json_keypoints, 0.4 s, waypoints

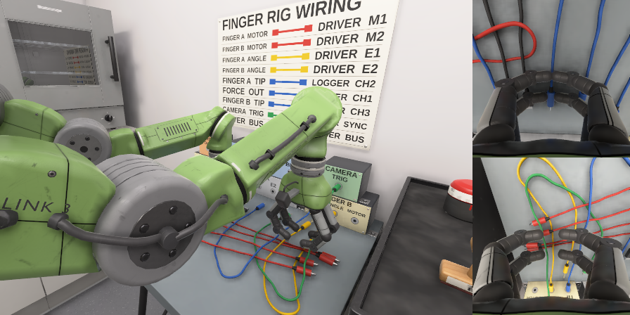R 477 -243 60, 0 0 -100, 1 100 0, 20, tips 18 -18 130, 18 18 130, -18 18 130, -18 -18 130. L 533 33 1, 0 -1 -100, -1 100 -1, 0, tips 18 7 133, 18 -6 133, -18 -13 130, -18 13 130. Base. Camera 86 -402 370, 73 61 -32, 65 -76 1
{"right": {"points": [477.3, -242.8, 179.5, 477.2, -263.2, 59.6, 477.5, -222.8, 59.5], "thumb": [18.2, -17.9, 130.2], "index": [18.4, 18.5, 130.4], "middle": [-18.4, 18.1, 130.3], "ring": [-18.4, -17.8, 130.3]}, "left": {"points": [532.6, 33.8, 120.9, 532.5, 42.9, 0.8, 532.8, 22.9, 0.9], "thumb": [18.4, 6.9, 132.7], "index": [18.4, -6.0, 132.6], "middle": [-18.4, -12.7, 130.0], "ring": [-18.4, 12.5, 130.2]}, "base": [0.0, 0.0, 0.000]}

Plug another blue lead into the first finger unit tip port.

{"right": {"points": [477.7, -243.0, 179.3, 477.6, -263.1, 59.4, 477.9, -223.1, 59.3], "thumb": [18.2, -18.0, 130.2], "index": [18.4, 18.6, 130.3], "middle": [-18.4, 18.7, 130.4], "ring": [-18.4, -18.5, 130.3]}, "left": {"points": [532.0, 33.8, 116.2, 531.0, 44.0, -3.8, 531.3, 24.0, -3.8], "thumb": [18.5, -12.7, 115.2], "index": [18.4, 22.4, 106.9], "middle": [-18.4, 12.9, 111.4], "ring": [-18.4, -13.8, 110.6]}, "base": [0.2, 0.0, 0.000]}
